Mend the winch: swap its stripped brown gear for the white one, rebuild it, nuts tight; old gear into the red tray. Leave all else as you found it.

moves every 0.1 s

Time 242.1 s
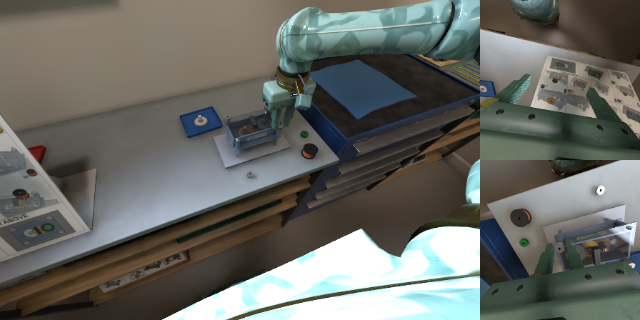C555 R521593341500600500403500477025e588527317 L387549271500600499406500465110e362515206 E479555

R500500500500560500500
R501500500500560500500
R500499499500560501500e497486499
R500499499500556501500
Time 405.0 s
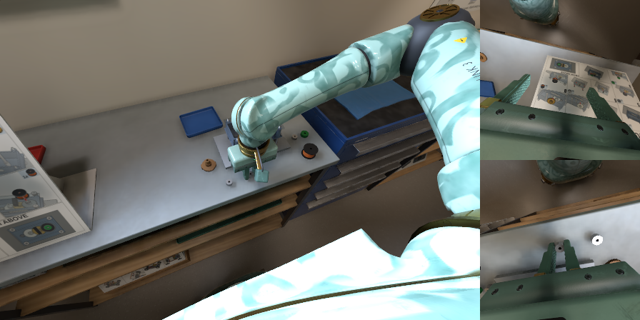C555 R500616314500600500408500462017e566535326 L387549270500600499406500465110e362515206 E479555

hold
R500496499
R500489499
R500484500500488500500
R500483500500466499500
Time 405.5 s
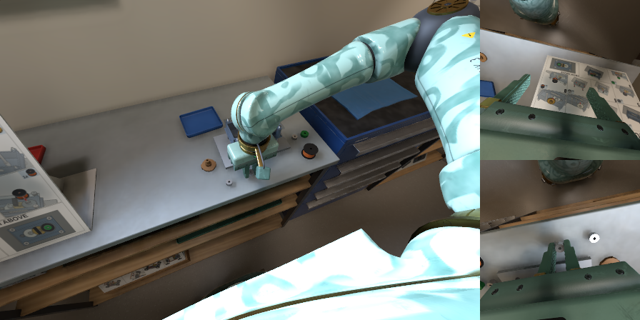C555 R500613314500600500410500456017e567532326 L387549270500600499406500465110e362515206 E479555

R500483500500451499500
R500483500500445500500
R499482501500444500500
R499481501500443499500
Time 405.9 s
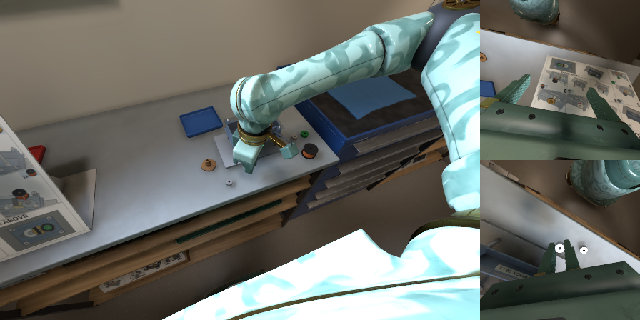C555 R500605314500600500467500406017e569532325 L387549270500600499406500465110e362515206 E479555

R499480502500442499500
R498480503500441500500
R498481504500441500500
R497482505500441500500
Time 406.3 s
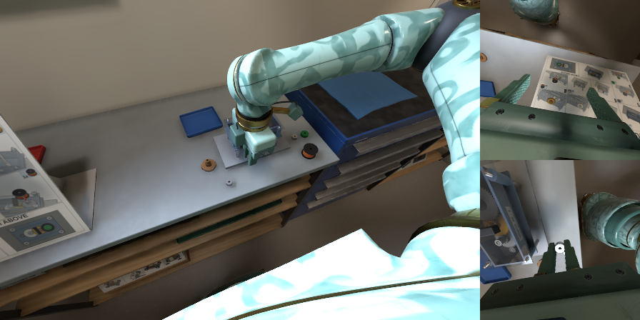C555 R499597315500600500551500414017e570532325 L387549270500600499406500465110e362515206 E479555

R496483507500440500500
R495484509500440499500
R494486511501440500500
R492489513500440500500
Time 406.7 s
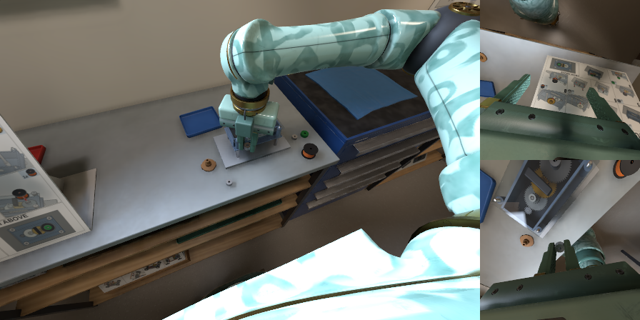C555 R497590319500600500597500475017e569535325 L387549270500600499406500465110e362515206 E479555

R492492514500440500500
R492496514501441500500
R493500512501441500500
R494503511500442500500
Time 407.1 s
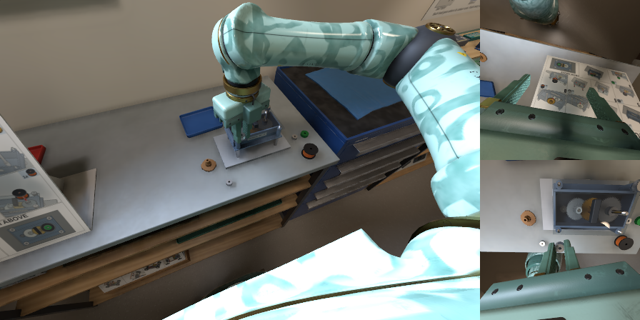C555 R494588325500600501574499567017e565541326 L387549270500600499406500465110e362515206 E479555

R495504509500443500500
R496504507500443500500e493525499
R497504505501444500500
R498504503500445500500
